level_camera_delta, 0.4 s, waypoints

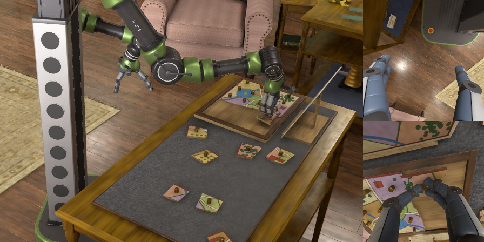R 381 968 1691, -1 100 0, -59 -1 -81, 3, tips 0 -11 145, 12 9 147, -12 9 147. L -140 1087 2024, 16 99 -1, -99 16 4, 126, tips 0 75 145, 12 -74 147, -12 -74 147. Base. Camera 1826, 3 52 85, 100 -6 0

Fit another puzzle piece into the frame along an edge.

R501505501500500499497t500502500i500499500m500499499 L500500500 B500500500
